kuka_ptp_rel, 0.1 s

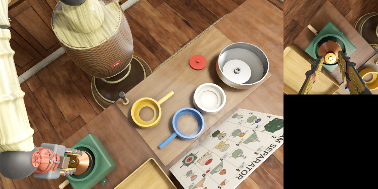R joints 31 23 23 78 -1 56 -82, 572 -354 215, -1 1 -100, -78 63 1, 42. Torso joints 190. Camera 764 -96 939, -34 10 -94, 54 83 -11

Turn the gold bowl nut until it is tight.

PTP_REL {A1 -0.07, A2 -0.11, A3 0.05, A4 0.11, A5 -0.12, A6 -0.05, A7 -11.82}
